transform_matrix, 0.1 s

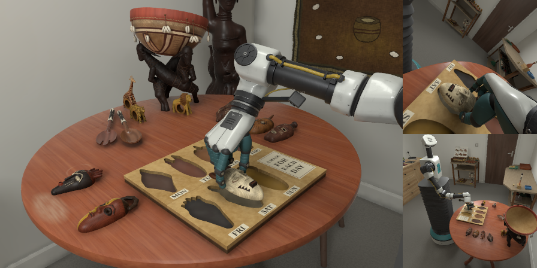R 466 -151 55, 0 2 -100, 15 99 2, 32, tips 15 12 124, 16 74 125, 6 45 63, -10 42 56, -22 41 51. Base. Camera 148 351 436, 56 -71 -42, -80 -60 -4
matrix: -0.989 0.150 0.004 0.466 0.150 0.988 0.023 -0.151 0.000 0.024 -1.000 0.055; gripper: 0.032; thumb: 0.015 0.012 0.124; index: 0.016 0.074 0.125; middle: 0.006 0.045 0.063; ring: -0.010 0.042 0.056; little: -0.022 0.041 0.051
base: 0.000 0.000 0.000

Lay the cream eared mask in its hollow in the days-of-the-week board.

matrix: -0.990 0.139 0.003 0.467 0.139 0.990 0.024 -0.151 0.000 0.024 -1.000 0.041; gripper: 0.017; thumb: 0.016 0.032 0.121; index: 0.017 0.056 0.121; middle: 0.007 0.044 0.063; little: -0.021 0.040 0.052
